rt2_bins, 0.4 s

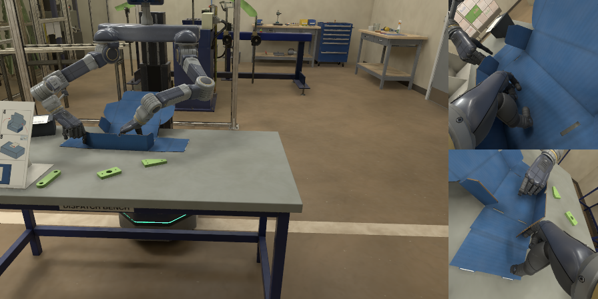R 540 -236 30, -12 -8 -99, 21 97 -11, 51, tips 15 2 125, 15 91 126, 6 44 75, -10 40 66, -21 39 60. L 508 6 -1, -6 0 -100, 19 98 -1, 26, tips 16 -19 107, 16 -75 108, 6 -44 74, -10 -40 66, -21 -39 60. Base. Camera 1939 432 601, -92 -1 -40, -2 100 2

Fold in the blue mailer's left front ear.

0 121 163 155 128 110 157 119 128 128 128 128 129 128 128 128 128 128 128 128 128 128 128 128 128 128 128 128 128 170 128 128 128 129 128 128 128 128 128 128 128 128 128 128 128 128 128 128
